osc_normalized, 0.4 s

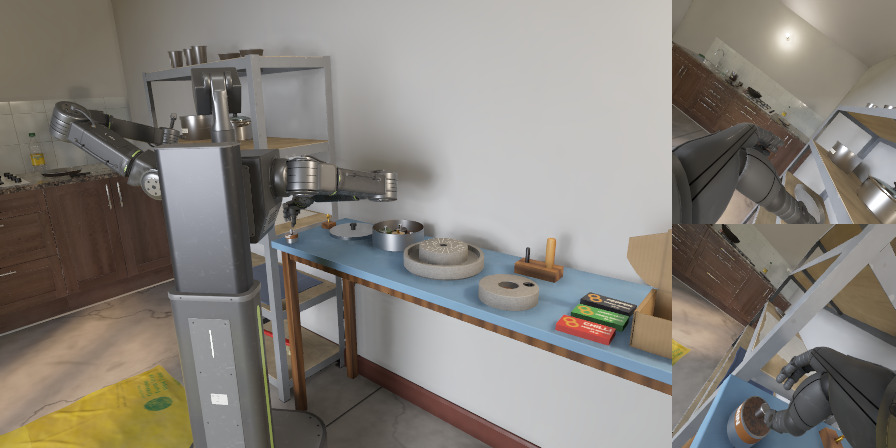R 501 -44 82, 24 19 -95, 75 58 30, 33, tips 13 17 104, 20 62 105, 5 62 105, -9 33 55, -18 33 50. L 474 382 423, 99 -4 -15, -5 -100 -6, 81, tips 13 10 103, 18 -89 104, 3 -89 105, -11 -90 102, -24 -88 86. Base. Camera -1120 -517 556, 94 17 -28, 16 -99 -5

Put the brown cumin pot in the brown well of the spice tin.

[-0.002, 0.004, -0.064, -0.006, -0.002, 0.007, 0.31, 0.000, 0.025, -0.005, 0.001, -0.025, -0.003, 0.000, -0.024, 0.000, 0.000, 0.000, 0.000, 0.000, 0.000, 0.000, 0.000, 0.000, 0.000, 0.000, 0.000, 0.000, -1.00, 0.000, 0.000, 0.000, 0.000, 0.000, 0.000, 0.000, 0.000, 0.000, 0.000, 0.000, 0.000, 0.000, 0.000, 0.000, 0.000, 0.000, 0.000]
